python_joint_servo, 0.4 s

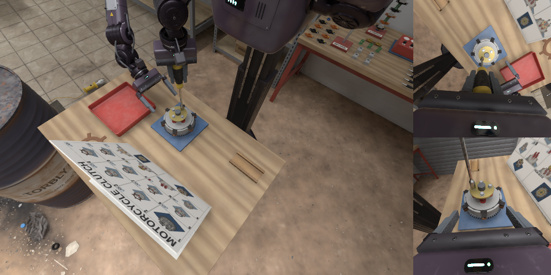R joints 73 74 -124 107 -15 33 -149, 337 -178 936, 1 84 -54, 100 -1 0, 110. L joints 133 -9 -117 112 -42 27 -98, 319 -89 1105, -1 -1 -100, 77 -64 0, 29. Torso joints 861. Base. Camera 611 255 1539, -38 -28 -88, -65 76 4
right.servo_j([1.282, 1.292, -2.171, 1.869, -0.254, 0.582, -2.595])
right.gripper.move(0.110)
left.servo_j([2.319, -0.150, -2.046, 1.951, -0.736, 0.479, -1.708])
left.gripper.move(0.029)
torso.move(0.861)
base.move(0.000, 0.000, 0.000)

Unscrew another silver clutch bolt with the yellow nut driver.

left.servo_j([2.177, -0.091, -1.939, 1.940, -0.940, 0.400, -0.868])
left.gripper.move(0.000)
